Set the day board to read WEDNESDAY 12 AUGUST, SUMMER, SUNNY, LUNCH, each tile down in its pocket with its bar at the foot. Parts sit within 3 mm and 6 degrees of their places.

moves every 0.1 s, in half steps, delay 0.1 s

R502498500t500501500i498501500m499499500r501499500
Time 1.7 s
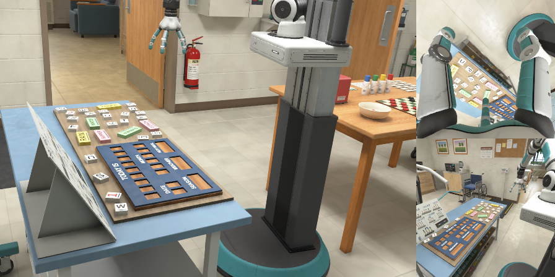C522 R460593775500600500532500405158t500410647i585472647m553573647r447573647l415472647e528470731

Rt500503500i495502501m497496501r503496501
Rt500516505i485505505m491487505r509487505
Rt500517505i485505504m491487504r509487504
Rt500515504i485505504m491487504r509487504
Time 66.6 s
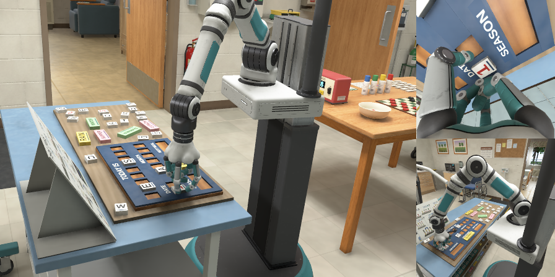C522 R487655547500600499544499410051t500452646i480507593m516522646r485522647l513504622e520515606

R425478446502510500500
R404490431500514500500
R396498426500514500500
R400498427498514500500
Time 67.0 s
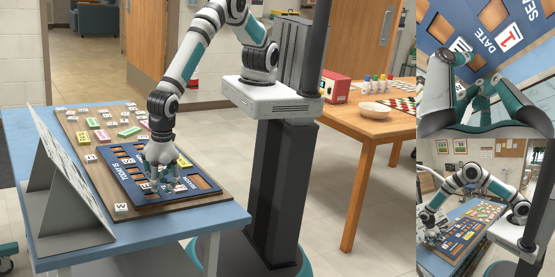C522 R470651535500600500536500407051t500453646i480507593m516522646r485522646l513504622e514522603

R412500437498512500500
R427504446498510502500
R446514461498508502500
R463520474498506502500
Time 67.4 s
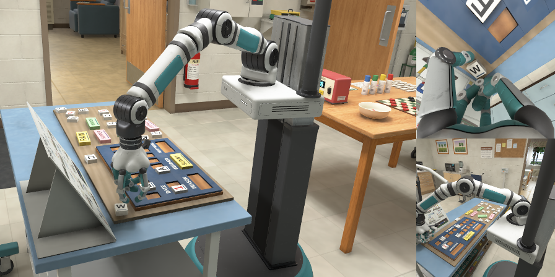C522 R452652521501600500528500404051t500453646i480507593m516522646r485522646l513504622e505541597

R479516485
R492508492
hold
hold
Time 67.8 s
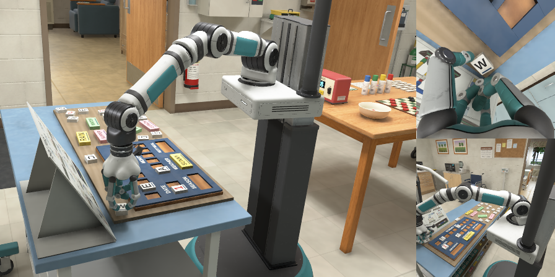C522 R448656518500600500527500404051t500453646i480507593m516522646r485522646l513504622e503552594

hold
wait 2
R500508504
R500520504
R500524504
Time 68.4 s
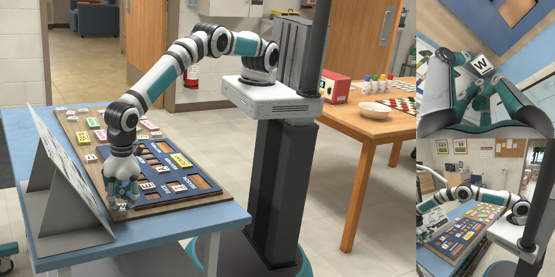C522 R448657518500600500527500404051t500453646i480507593m516522646r485522646l513504622e503552594

R502518502
R502510502
R502502502
hold
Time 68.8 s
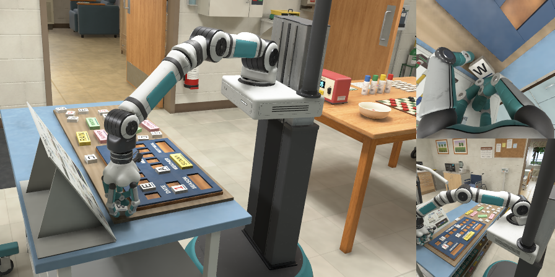C522 R448661518500600500527500404051t500453646i480507593m516522646r485522646l513504622e502555594

hold
Rt500509500m498497500r502496500
hold
Rt500508500m498497500r502497500
Rm498497500r503497500
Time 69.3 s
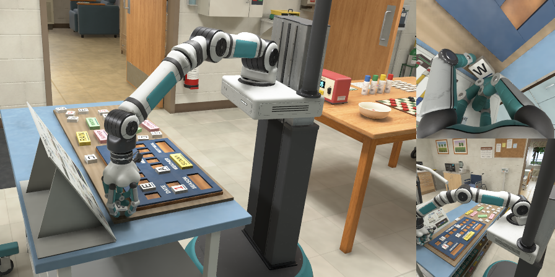C522 R448661518500600500527500404042t500461646i480507593m514519646r486519646l513504622e502555594

Rm498497500r503497500
Rt500504500m498497500
Rt500506499m498497500r502496500
Rt500508498m498497500
Rt500509497m498496500r501495500
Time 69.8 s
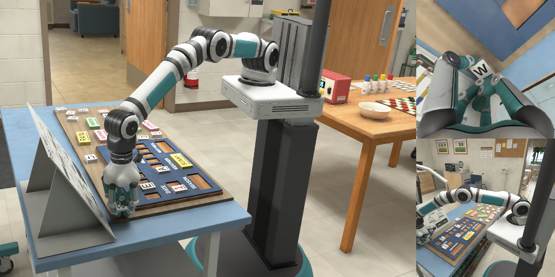C522 R448661518500600500527500404037t500463647i480507593m513518648r488518648l513504622e502555594

Rt500509496m498495499r502493498
Rt500508496m497493498r503491496
hold
hold
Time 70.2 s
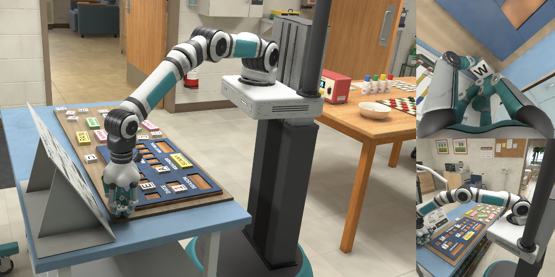C522 R448661518500600500527500404036t500464646i480507593m512518649r488517648l513504622e502555594

R500490504
R502476506500498500500
R507454510500486500500
R515442515500470498500
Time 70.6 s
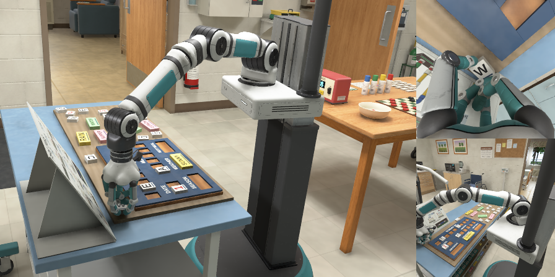C522 R448659518500600500527500404036t500463646i480507593m511517649r488516648l513504622e502553594

R523448523498450496500
R528468531498436496500
R530486536498428496500
R532494536496424496500
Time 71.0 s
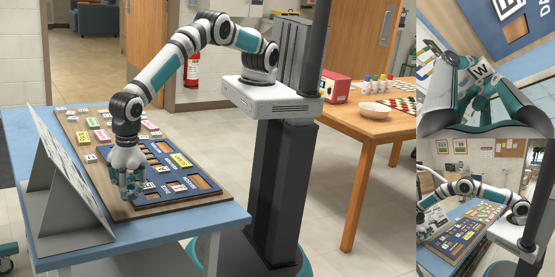C522 R452650523502600499557498418036t500463646i480507593m511517649r488516648l513504622e504541597

R534496536496422496500
R534496536494424496500
R534498536494424496500
R532498536494424498500
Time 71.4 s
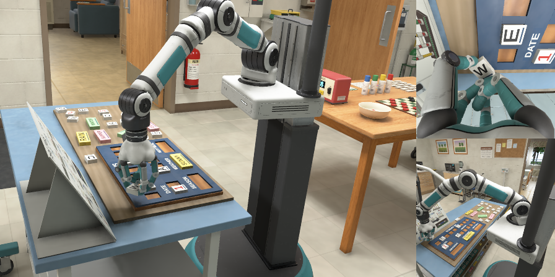C522 R460649531506600497594493468036t500463646i480507593m511517649r488516648l513504622e507530602

R532498534494426498500
R530496532492430498500
R526498529492440498500
R521500525494450498500
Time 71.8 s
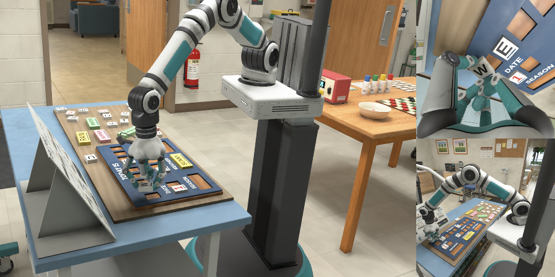C522 R466649537508600496599492515036t500463646i480507593m511517649r488516648l513504622e509525604

R515506517496462498500
R511512513498474500500
R506512508498486500500
R504508506
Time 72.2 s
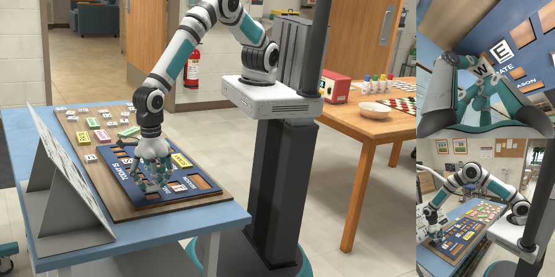C522 R469651540510599496590493543036t500463646i480507593m511517649r488516648l513504622e509523606

R502502504
R502500504500500500500
R502498502
hold
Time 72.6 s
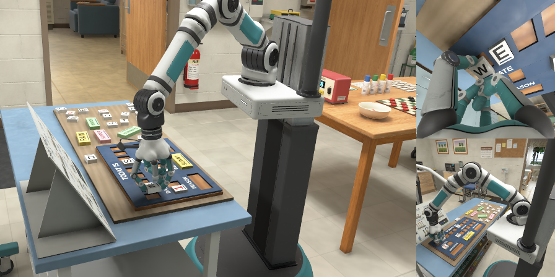C522 R470652541511599496589493545036t500463646i480507593m511517649r488516648l513504622e509523606

hold
hold
R502508502502498498500
R502518500506496496500
R502518500504498496500
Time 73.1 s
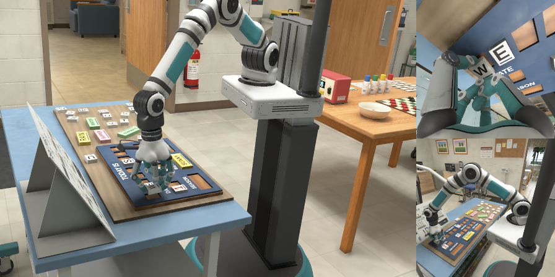C522 R470654541512599497588491546036t500463646i480507593m511517649r488516648l513504622e509524605

R500510500
R498504504
R496500504500500502500
R500500502502500508500
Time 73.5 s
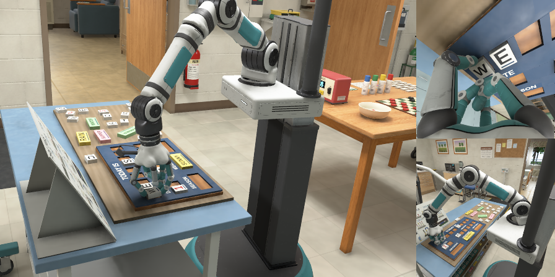C522 R470657541513599498588489546036t500463646i480507593m511517649r488516648l513504622e508527604

R504502500505500514500
R506504502503500518500
R506504502499500518500
hold
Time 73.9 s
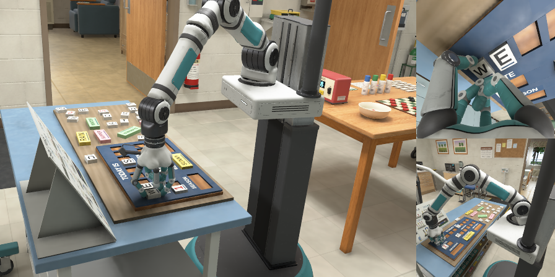C522 R470657540503600500589497546036t500463646i480507593m511517649r488516648l513504622e510526603

R502502502500500504500t500501501m501499499r501497498
R502502502t500501502
Rt500503502
Rt500506500r502496497
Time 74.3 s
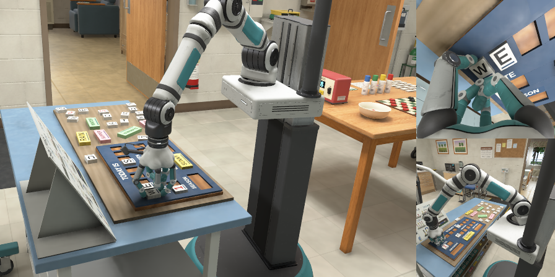C522 R470658540500600500589500546037t500461648i480507593m512517648r488516647l513504622e511525602

Rt500508498m500499499r502495497
Rt500492499m503503499r498501499
Rm503503500r496503500
Rt500491499m503503500
